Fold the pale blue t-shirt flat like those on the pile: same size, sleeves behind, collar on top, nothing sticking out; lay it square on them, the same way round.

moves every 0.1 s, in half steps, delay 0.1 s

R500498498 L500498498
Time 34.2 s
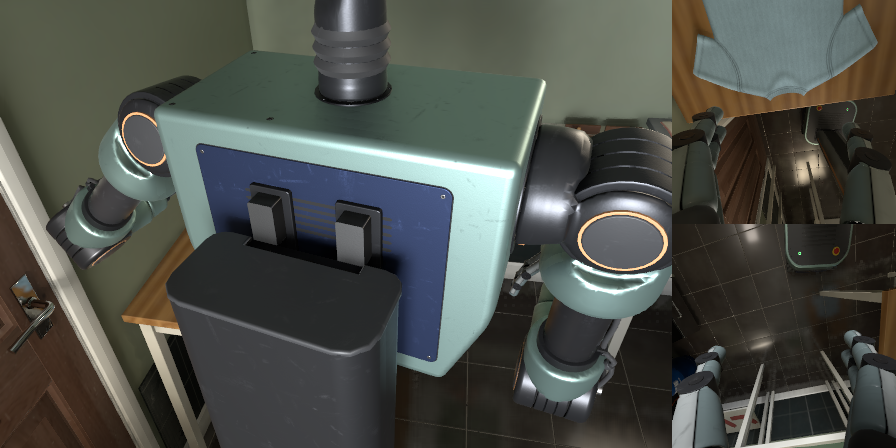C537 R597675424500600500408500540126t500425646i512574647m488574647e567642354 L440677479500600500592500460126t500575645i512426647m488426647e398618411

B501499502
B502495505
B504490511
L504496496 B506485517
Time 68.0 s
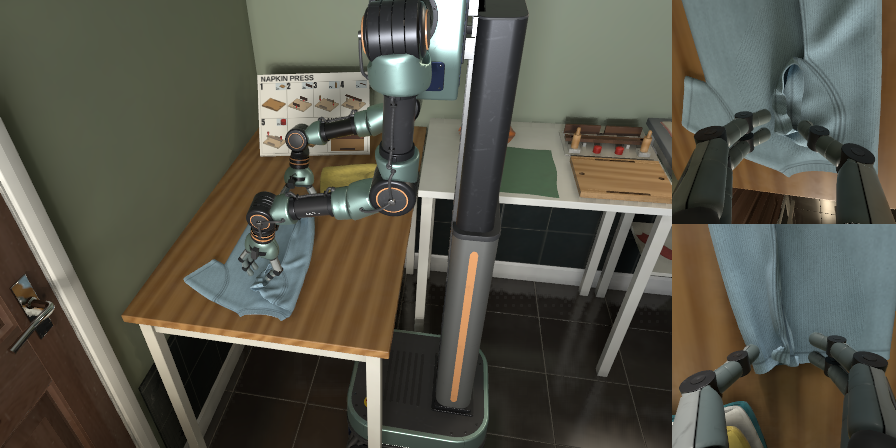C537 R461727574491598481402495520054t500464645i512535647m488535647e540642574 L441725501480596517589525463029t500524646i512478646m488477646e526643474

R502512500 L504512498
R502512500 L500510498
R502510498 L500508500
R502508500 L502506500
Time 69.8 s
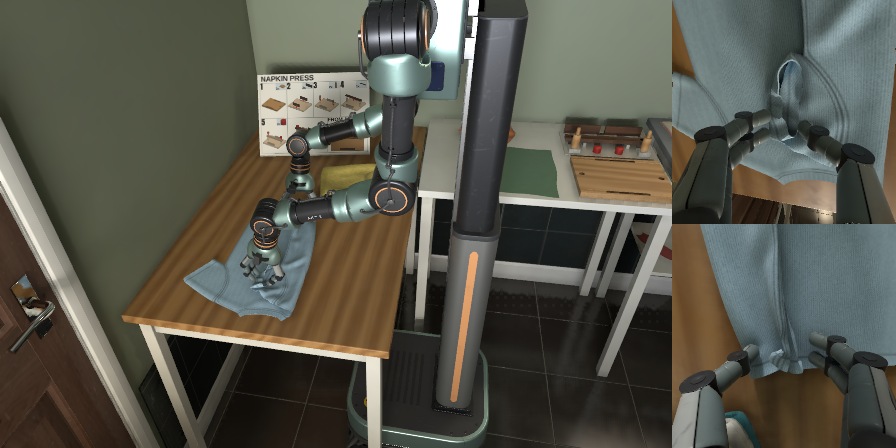C537 R461732574491598481402495520054t500464645i512535647m488535647e539642575 L441729501479596517590526464029t500524646i512478646m488477646e525643474

hold
R502502500
R502502500
R502504500
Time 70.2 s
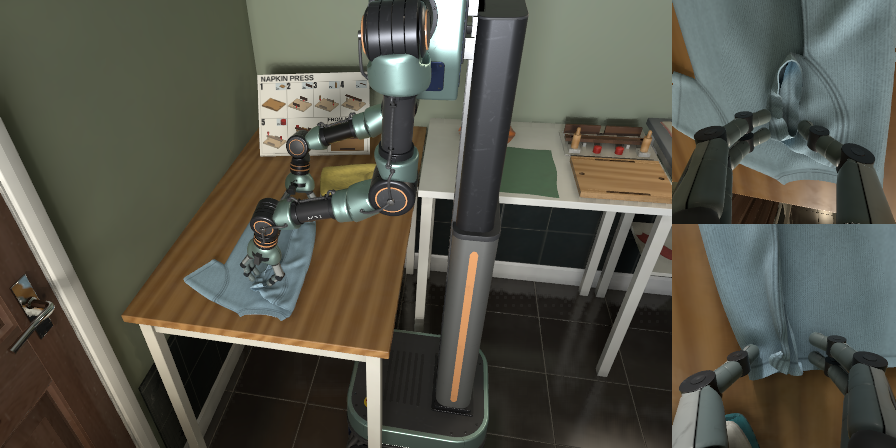C537 R461732574491598481402495520054t500464645i512535647m488535647e538642575 L441729501479596517590526464029t500524646i512478646m488477646e525643474

hold
R502502498
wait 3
Rt500490500i500508500m500508500
R506502499t500479500i500516500m500517500
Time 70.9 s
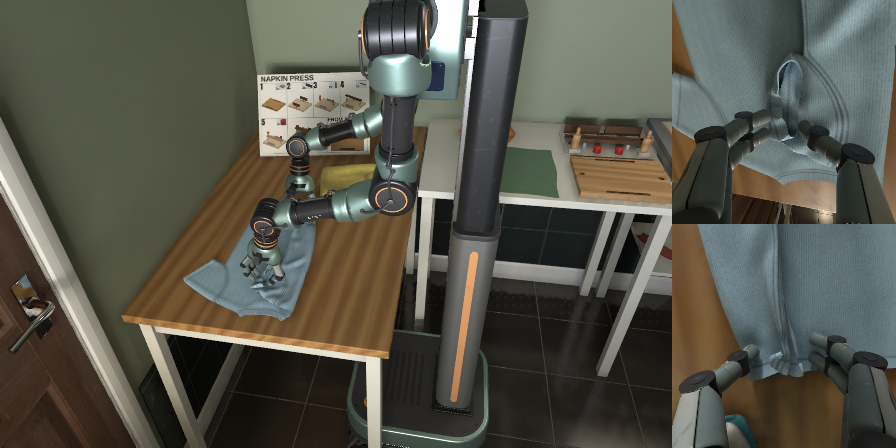C537 R461733574491598481402495520054t500464645i512535647m488535647e538642575 L441729501479596517590526464029t500524646i512478646m488477646e525643474

R508502497t500470499i500522500m500522500
R512502497t500472497
R512504497t500479496
R512502499i500503499
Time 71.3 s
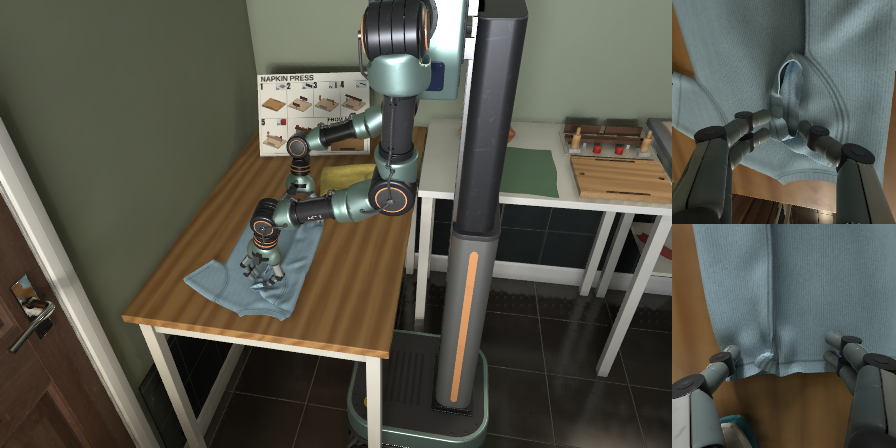C537 R462733573491598481402495520100t500438645i512555647m488555647e539642574 L441729501479596517590526464029t500524646i512478646m488477646e525643474

R510500499t500495498
R510502497t500499500
R508502497t500503501
R508500497t500505502
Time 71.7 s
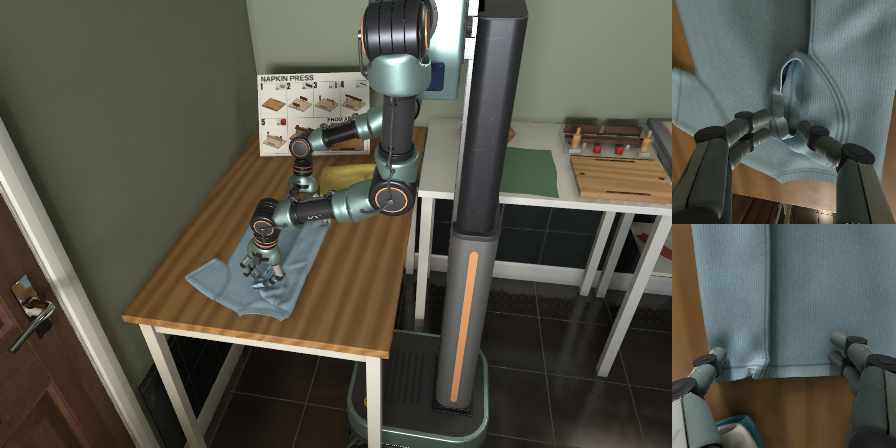C537 R464733573491598481402495520113t500428642i512558647m488558647e540643574 L441729501479596517590526464029t500524646i512478646m488477646e525643474

R508500499t500510503i500498500m500499500
R508502499t500515504i500494501m500496501
R508504499t500518504i500491501m500492501
R508504497t500517503
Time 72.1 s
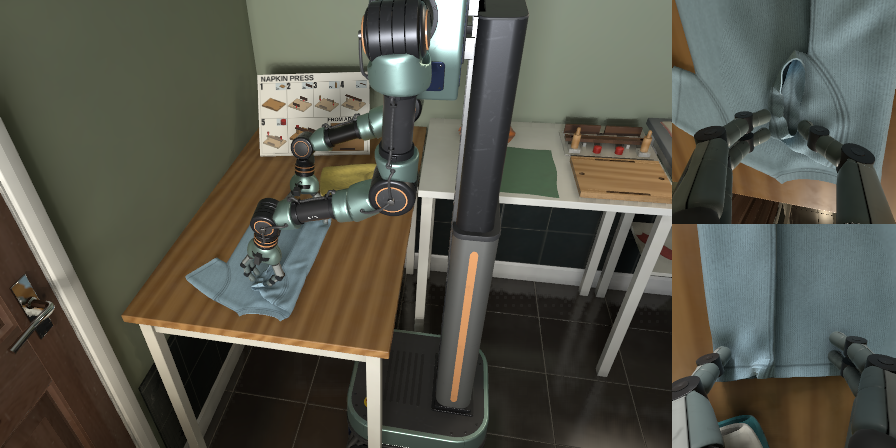C537 R465733573492598480402496520104t500435644i512555647m488557647e542643574 L441729501479596517590526464029t500524646i512478646m488477646e525643474

R506504499
R506504499t500509501i500499500m500498500
R506502501502500504500t500506500m500500499
Rt500504500m500500499
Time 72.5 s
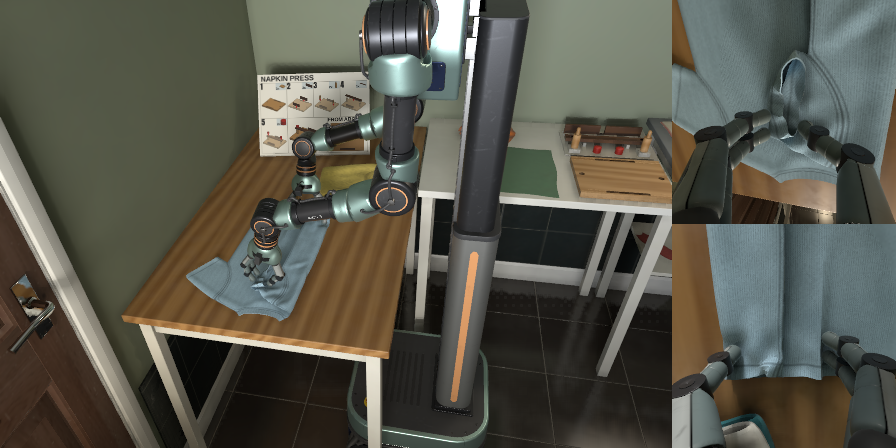C537 R467733572492598480402496520090t500443646i512549647m488551648e542643573 L441729501479596517590526464029t500524646i512478646m488477646e525643474

hold
Rt500503500i500499499m500499499
Rm500499500
hold
